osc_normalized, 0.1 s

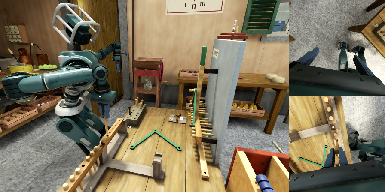R 183 -472 226, 0 0 -100, -88 47 0, 14. L 298 280 294, 0 0 -100, 0 -100 0, 110. Base. Camera 223 -1120 571, 21 91 -37, 97 -23 -1

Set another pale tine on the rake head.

[-0.002, -0.002, -0.032, 0.000, 0.000, 0.000, 1.00, 0.000, 0.000, 0.000, 0.000, 0.000, 0.000, -1.00, 0.000, 0.000, 0.000]
